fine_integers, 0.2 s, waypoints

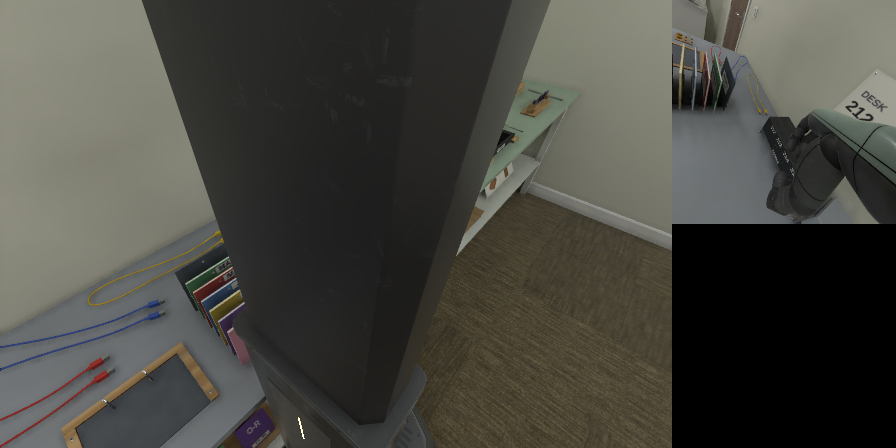R 409 406 1039, -11 2 -99, -64 77 9, 21, tips 22 28 129, 23 85 130, 8 52 90, -13 48 80. Base. Camera -268 -149 1552, 57 48 -67, 64 -77 0
40942,40569,103923,10408,-28584,-847,2118,2221,2833,12889,2269,8481,13000,777,5243,8993,-1347,4820,7971,0,0,0

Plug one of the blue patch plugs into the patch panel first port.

40957,40557,103923,10408,-28586,-839,2140,2220,2824,12889,2259,8507,13020,777,5287,8988,-1275,4822,7981,64,1,151
